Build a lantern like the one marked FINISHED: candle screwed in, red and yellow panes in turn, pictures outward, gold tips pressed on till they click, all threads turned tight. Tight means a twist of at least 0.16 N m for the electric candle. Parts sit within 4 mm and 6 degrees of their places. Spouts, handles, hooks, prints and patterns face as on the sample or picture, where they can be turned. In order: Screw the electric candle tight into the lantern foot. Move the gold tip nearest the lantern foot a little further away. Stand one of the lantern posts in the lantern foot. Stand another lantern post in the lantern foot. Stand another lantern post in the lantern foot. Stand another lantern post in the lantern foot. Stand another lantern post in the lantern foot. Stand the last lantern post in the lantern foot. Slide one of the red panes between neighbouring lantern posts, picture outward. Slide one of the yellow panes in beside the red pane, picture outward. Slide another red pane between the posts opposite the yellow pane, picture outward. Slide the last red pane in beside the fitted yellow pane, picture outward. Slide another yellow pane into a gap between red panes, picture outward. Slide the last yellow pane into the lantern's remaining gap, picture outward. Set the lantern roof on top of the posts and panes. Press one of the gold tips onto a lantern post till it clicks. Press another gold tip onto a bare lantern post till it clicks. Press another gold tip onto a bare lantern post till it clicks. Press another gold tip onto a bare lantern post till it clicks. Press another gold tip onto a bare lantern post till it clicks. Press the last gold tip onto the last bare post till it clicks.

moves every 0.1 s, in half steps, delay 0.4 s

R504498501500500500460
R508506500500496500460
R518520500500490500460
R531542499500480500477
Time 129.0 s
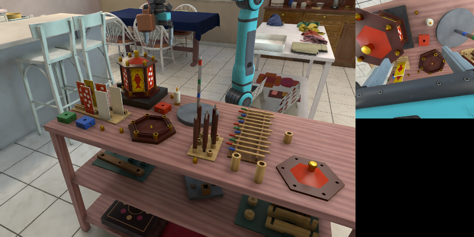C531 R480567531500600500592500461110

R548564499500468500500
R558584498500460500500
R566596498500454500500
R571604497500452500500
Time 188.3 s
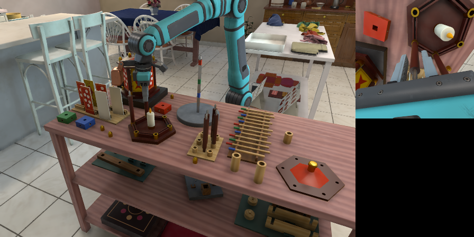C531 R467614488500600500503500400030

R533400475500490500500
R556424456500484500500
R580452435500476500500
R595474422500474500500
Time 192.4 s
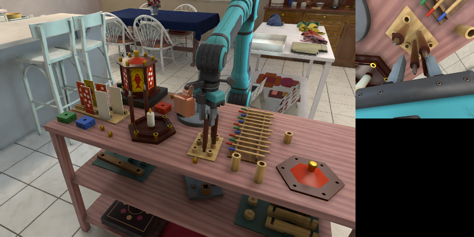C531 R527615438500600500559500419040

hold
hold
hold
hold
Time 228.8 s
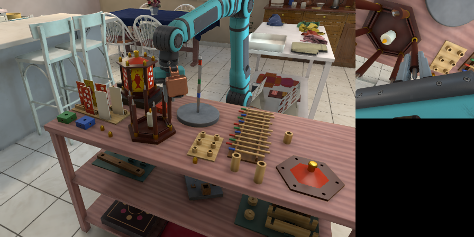C531 R493606465500600500598500522016

R502514500
hold
hold
hold
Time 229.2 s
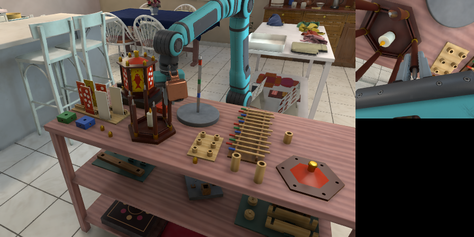C531 R493610465500600500598500522016

R502518500
R502532500
R502542500
R501544502
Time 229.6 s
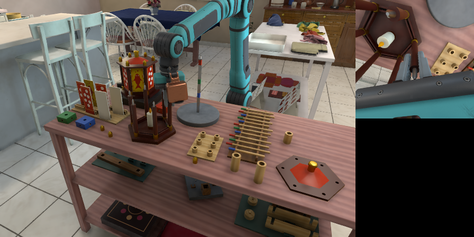C531 R493611465499600500598501522016

R501534502
hold
hold
hold
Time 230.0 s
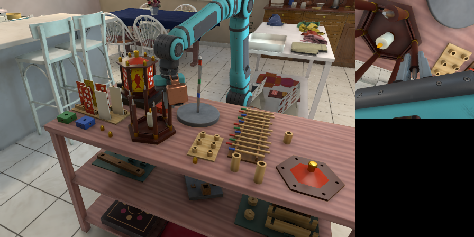C531 R493614465499600500598501522016

hold
R502510500
R502500500500500498514
R502498500
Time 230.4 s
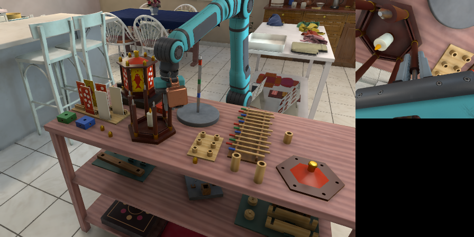C531 R493615465499600499598501522016

hold
hold
R503490503
R501476502
R502452500
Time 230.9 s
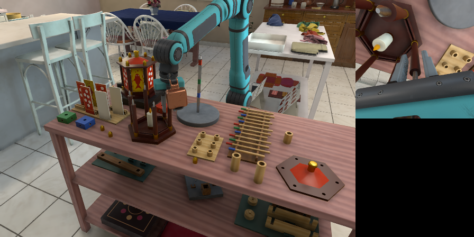C531 R493617465500600500598500522030

R502416500
R502390500
R497378503500504500500
R492380508500508500496
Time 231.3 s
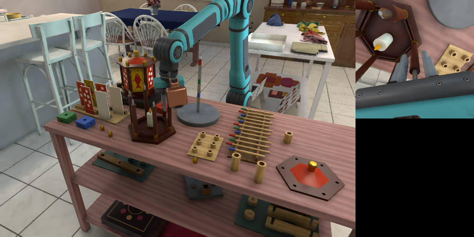C531 R493615465500600500598500522030

R475402517500520500500
R461428525500532500500
R446460534502542500500
R442482537502548500500
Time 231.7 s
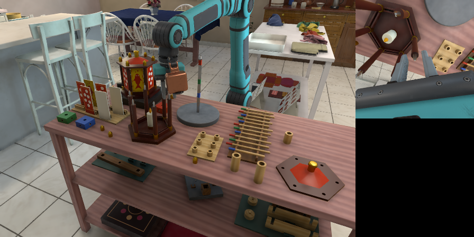C531 R493600465500600500598500522030

R442496537502550500500
R439502539500550500500
R440506537500548502500
R439506539500548502500
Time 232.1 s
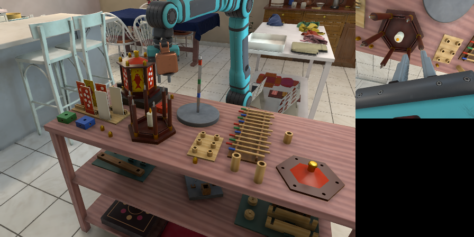C531 R487586468500600500600500507026

R442506537500548502500
R441506539500550500500
R440508537500550500500
R440508537500550500500
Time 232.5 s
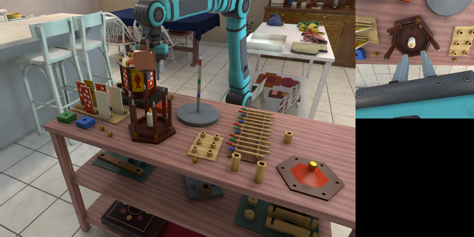C531 R477587474501600500598499478026

R440508537501548502500
R441506539501548502500
R441506539501548502500
R439506539500548500500
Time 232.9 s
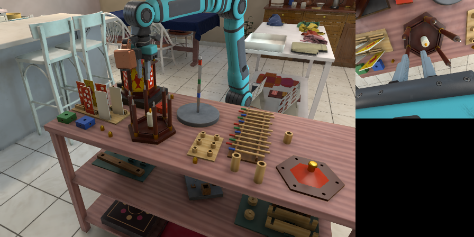C531 R467588480500600500588499452026

R440508537500548500500
R440508537500548500500
R442506537500548500500
R442506537500550502500
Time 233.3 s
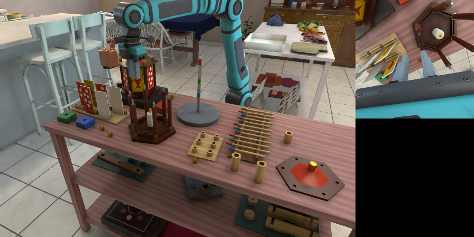C531 R458590485500600500573500432026

R440506537500550502500
R440508537502550500500
R440506537500548500500
R440506537500548500500
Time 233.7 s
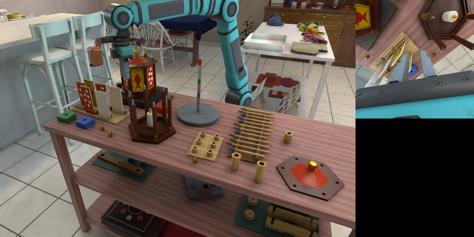C531 R446591492500600500549500413026

R441508539500548502500
R441506539501548502500
R441506539502548500500
R440508537500548500500
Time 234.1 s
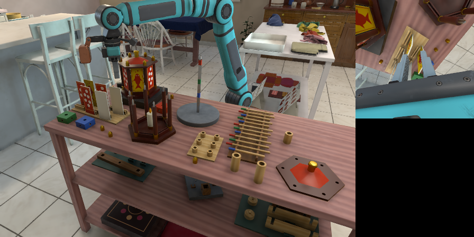C531 R436593498500600500522500402026

R440512537500550500500
R442518535500548500500
R454532530500538500500
R466542523500528500500
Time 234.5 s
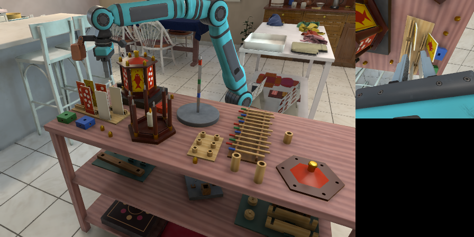C531 R426595504500600500494500400026

R483536512
hold
R500504502501502502500
R503496503
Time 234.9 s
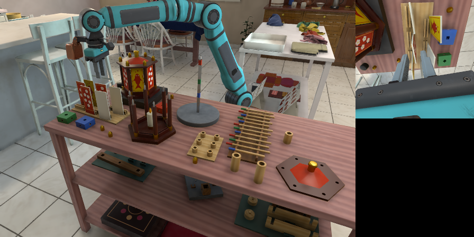C531 R415598510500600500468500405026

hold
hold
R504512501500496500500
R504528501500492500500
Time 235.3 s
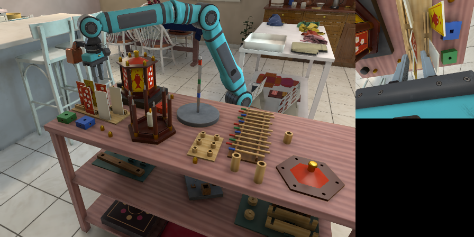C531 R413603511501600500462500408026

R504548501
R503560503
R503556503
R503546503
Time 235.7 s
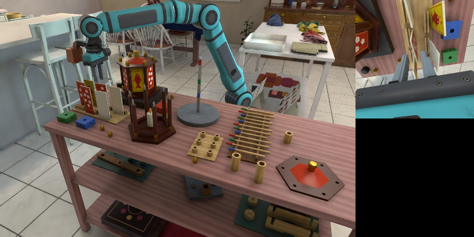C531 R413603511500600500462500408026

R504526501
hold
R502500500
hold
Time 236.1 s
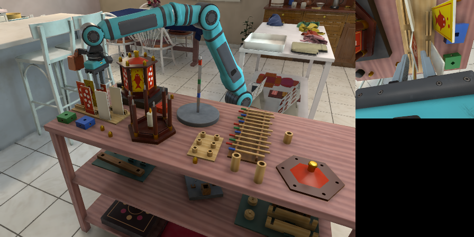C531 R413612511500600500464500407026

R502496500500498500474
hold
hold
hold
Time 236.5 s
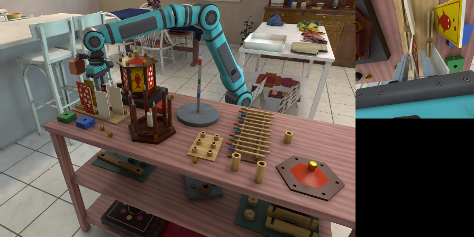C531 R413616511500600500464500407026

R502492500
R502474500
R502450500
R502416500
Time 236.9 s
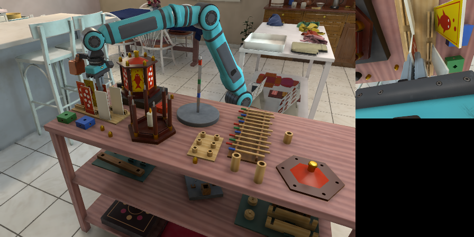C531 R413616511500600500465500406003

R503388503
R501366502
R503356503
R504356499500502500500
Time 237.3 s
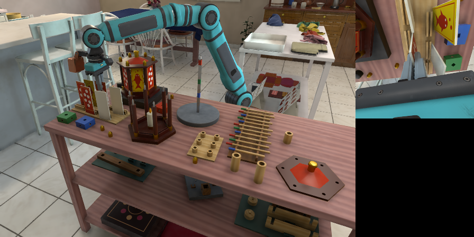C531 R413612511500600500465500406003

R507366496500504500500
R519388480500512500500
R534416461500520500500
R552452437500532500500
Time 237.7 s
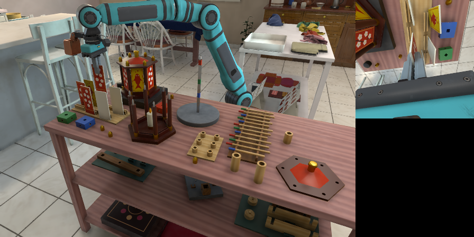C531 R413591511500600500465500406003

R565482417500542500500
R574506409498548500500
R577518405498550500500
R577524405498550500500
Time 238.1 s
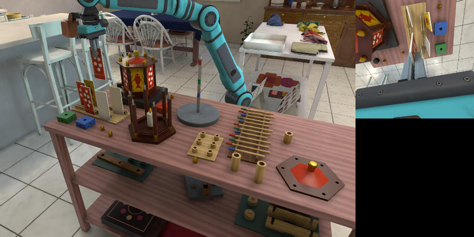C531 R416573507500600500458500409003

R576528407500550500500
R577532405500550500500
R577536405500548500500
R576546407498548500500
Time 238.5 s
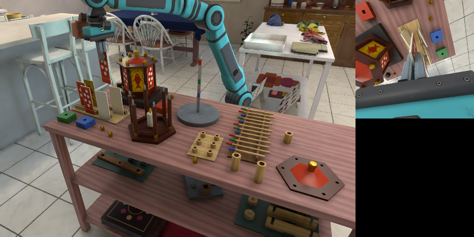C531 R428574493500600500436500423003

R573564411498548500500
R565584419498542500500
R555598433500536500500
R538600456500524500500
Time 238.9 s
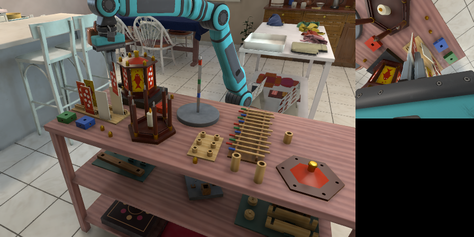C531 R440580477500600500417500445003

R522588477
R510558492
hold
hold
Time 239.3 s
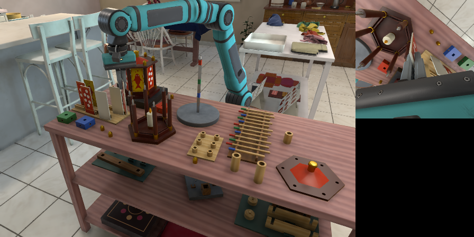C531 R450594464500600500406500466003

hold
hold
R508498502
R515502506
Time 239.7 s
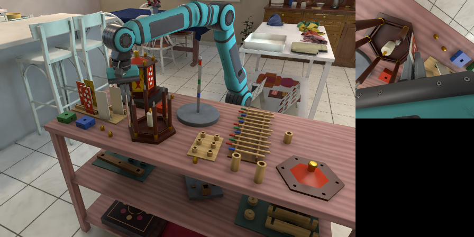C531 R452604462500600500405500469003

R523504508
R525504508
R523508508
R521510507
R515514506
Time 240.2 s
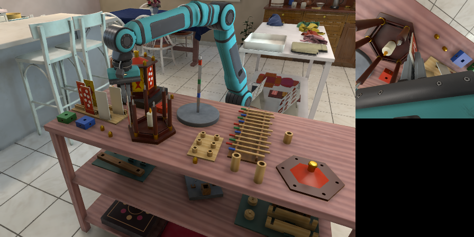C531 R453605462500600500405500469003

R509516504
R503518503
R502518500
hold
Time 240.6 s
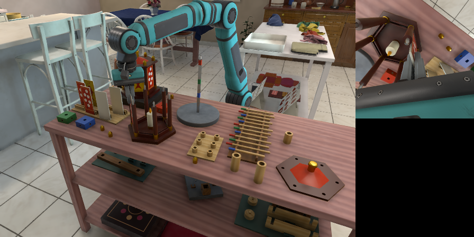C531 R456607463500600500405500469003

hold
hold
hold
R501506502
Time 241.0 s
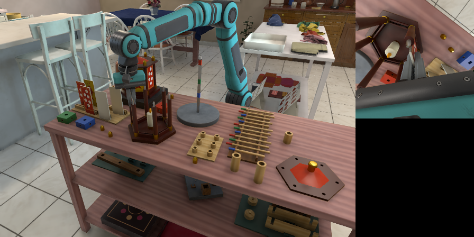C531 R457610464500600500405500469003

R501514502
R501520502
R502518500500500500512
hold
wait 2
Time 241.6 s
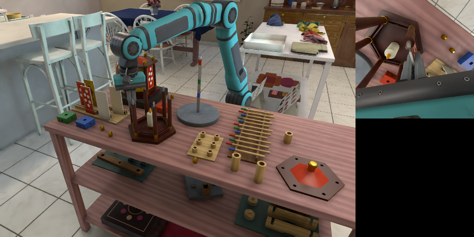C531 R457611464500600500405500469003

R504494501
R504476501
R504450501
R501416502
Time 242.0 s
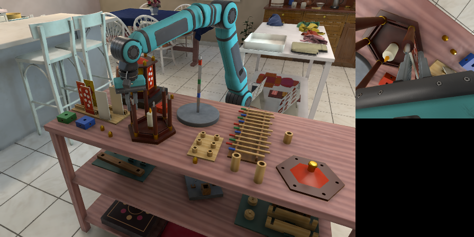C531 R457614464500600500405500469015

R497394505500496500511
R482396516500486500500
R464412528500474500500
R447442541500462500500
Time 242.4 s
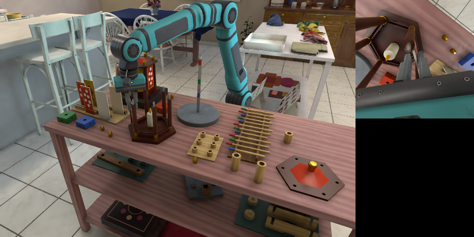C531 R457612464500600500405500469015

R437468548500456500500
R430488553500452500500
R427500554500450500500
R427506554500448500500
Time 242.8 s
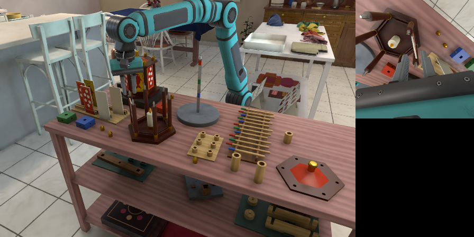C531 R454596466500600500407500463026

R429508555500448502500
R429508555500450502500
R429508555500450502500
R427514554500450500500
